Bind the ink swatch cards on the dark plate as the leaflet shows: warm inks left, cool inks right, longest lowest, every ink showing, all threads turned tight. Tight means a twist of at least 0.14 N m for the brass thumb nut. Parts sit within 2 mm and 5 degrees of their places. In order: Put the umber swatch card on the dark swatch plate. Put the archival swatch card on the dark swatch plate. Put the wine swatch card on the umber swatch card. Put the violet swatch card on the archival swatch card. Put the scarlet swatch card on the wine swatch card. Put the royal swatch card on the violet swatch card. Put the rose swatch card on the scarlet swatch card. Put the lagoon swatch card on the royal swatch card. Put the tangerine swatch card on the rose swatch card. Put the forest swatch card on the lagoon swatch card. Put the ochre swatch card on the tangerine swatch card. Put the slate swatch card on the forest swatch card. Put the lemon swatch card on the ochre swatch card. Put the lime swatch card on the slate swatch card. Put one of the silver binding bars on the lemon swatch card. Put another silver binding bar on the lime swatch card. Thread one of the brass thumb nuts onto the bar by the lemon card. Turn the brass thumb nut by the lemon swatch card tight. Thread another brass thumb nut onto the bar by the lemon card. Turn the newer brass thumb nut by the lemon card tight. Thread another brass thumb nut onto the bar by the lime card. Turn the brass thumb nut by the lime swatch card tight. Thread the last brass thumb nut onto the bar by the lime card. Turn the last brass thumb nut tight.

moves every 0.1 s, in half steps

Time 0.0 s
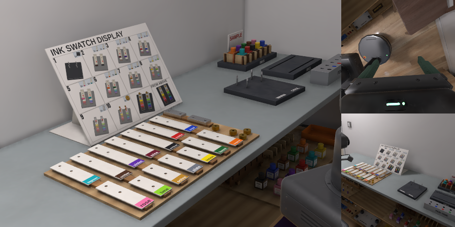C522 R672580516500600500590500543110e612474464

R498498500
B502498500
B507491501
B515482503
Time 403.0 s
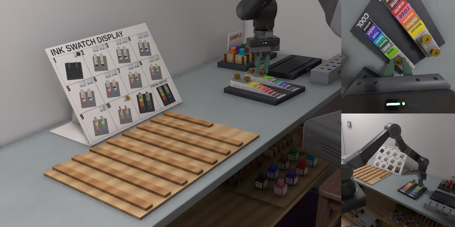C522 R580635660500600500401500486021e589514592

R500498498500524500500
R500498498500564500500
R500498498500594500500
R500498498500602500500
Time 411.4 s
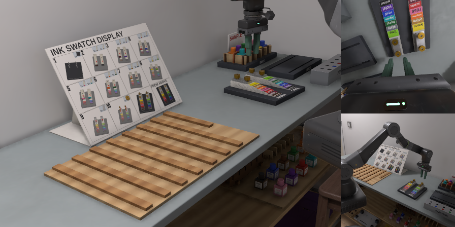C522 R572618668500600500421500439032e587513590

R492452480500490500500
R485472462500482500500
R480488447500474500500
R477496439500468500500
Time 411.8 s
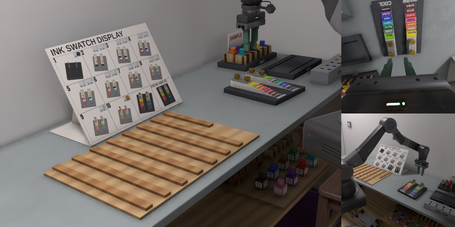C522 R568613660500600500431500428032e587506584

R474498432500466500500
R473498428500466500500
R473498428500464500500
R473498428500464500500
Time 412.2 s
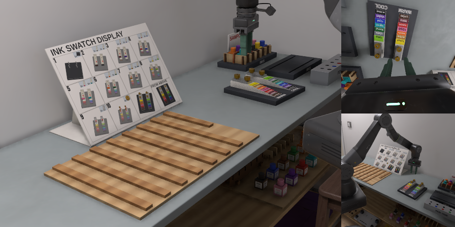C522 R563613646500600500450500414032e584499575

R473500428500464500500
R473500428500466500500
R473498430500466500500
R473498430498464500500
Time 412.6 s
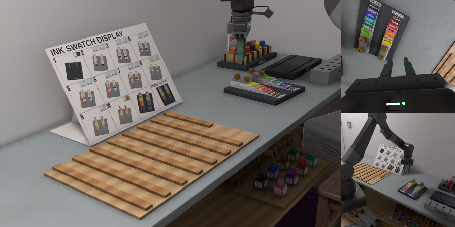C522 R556613629500600501477501403032e582493566

R475498430498464500500
R475498430500466502500
R475498430500466502500
R479498441500470500500
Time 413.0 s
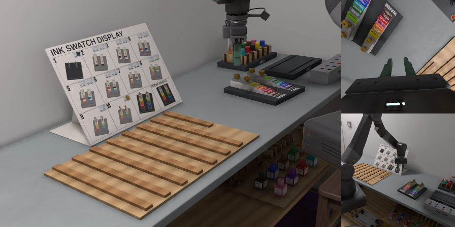C522 R550613615500600500503500400032e580489557

R484500454498478500500
R489500471498486500500
R495498485500492500500
hold
